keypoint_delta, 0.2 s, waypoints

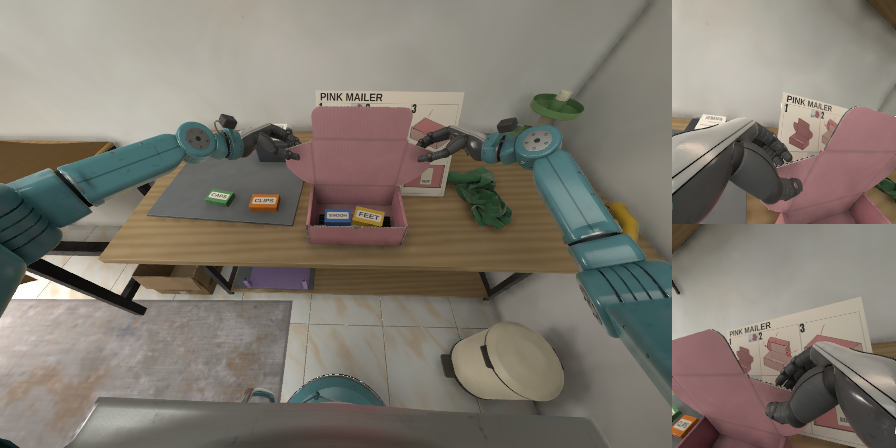R 217 341 489, -86 50 2, 2 0 100, 25, tips 15 27 125, 21 67 125, 4 67 125. L -103 341 497, 87 50 -2, -2 0 -100, 26, tips 15 -26 125, 21 -67 126, 4 -67 125. Base. Head 2 53. Camera 541, 0 79 61, 100 0 0

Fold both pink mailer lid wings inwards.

R500500500501500511501500489t500506500i500495500m500495500 L500500500500500511499500489t500494500i500506500m500505500
